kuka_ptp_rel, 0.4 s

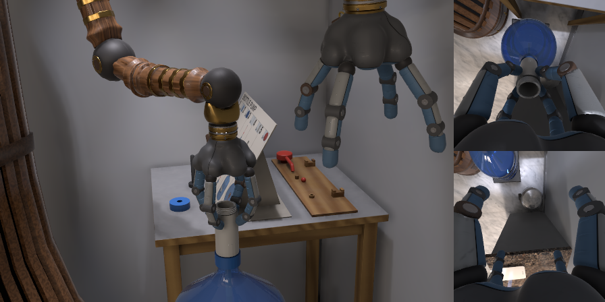R joints -29 63 60 51 -45 -92 5, 880 -114 384, 4 8 -100, 95 -31 1, 195, tips 0 -110 179, 109 0 179, 0 109 179, -109 0 179. L joints 3 12 -32 82 6 -93 -70, 588 39 127, 0 0 -100, 14 99 0, 45, tips 0 31 178, 33 -1 178, -1 -34 178, -31 1 178. Torso joints 643. Base. Camera 946 -871 605, -34 88 -32, 94 35 -3

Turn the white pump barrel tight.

R: PTP_REL {A1 -0.05, A2 -0.03, A3 0.01, A4 0.11, A5 0.01, A6 -0.03, A7 -0.04}
L: PTP_REL {A1 3.87, A2 0.68, A3 -5.16, A4 -0.10, A5 1.24, A6 0.20, A7 -40.30}
L: GRIP(30.1)
